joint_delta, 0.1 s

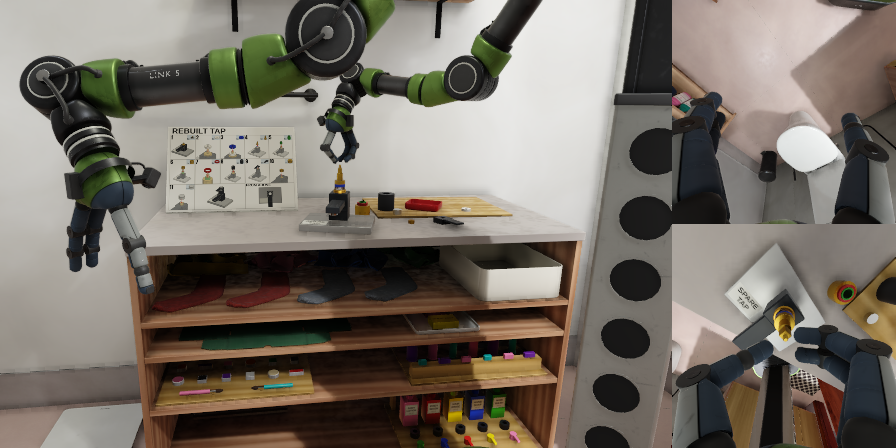R joints 4 26 71 39 -95 95, 633 -194 184, 0 -2 -100, -9 -100 2, 20, tips 0 -19 129, 12 18 131, -12 18 131. L joints 41 32 52 -27 -114 -45, 443 593 129, 0 0 -100, -100 0 0, 126, tips 0 75 145, 12 -74 147, -12 -74 147. Torso joints 782. Base. Camera -142 906 344, 56 -79 -24, -81 -58 1

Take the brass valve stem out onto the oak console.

R500501453498536472501t500500501i500500500m500500500 B500500500
